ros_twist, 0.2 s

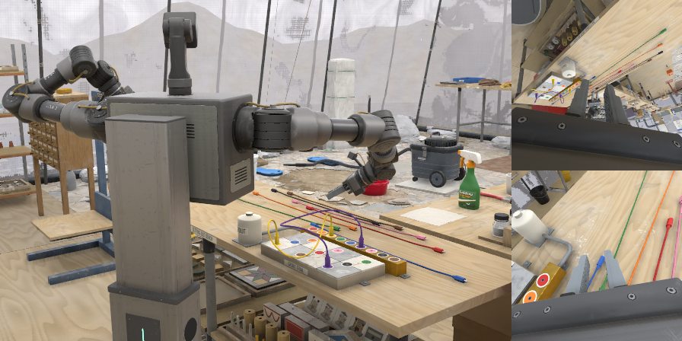R 637 -229 124, -7 85 -53, 100 8 0, 24. L 356 362 393, 37 -47 -80, 93 16 34, 24. Base. Camera -1325 -882 659, 88 42 -21, 43 -90 -2

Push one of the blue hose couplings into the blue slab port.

right_twist: {linear: {x: -0.001, y: 0.001, z: -0.086}, angular: {x: 0.00, y: 0.00, z: 0.00}}
right_gripper: {position: 0.025}
left_twist: {linear: {x: 0.002, y: 0.001, z: -0.088}, angular: {x: 0.00, y: 0.00, z: 0.00}}
left_gripper: {position: 0.024}
cmd_vel: {linear: {x: 0.000, y: 0.000}, angular: {z: 0.00}}
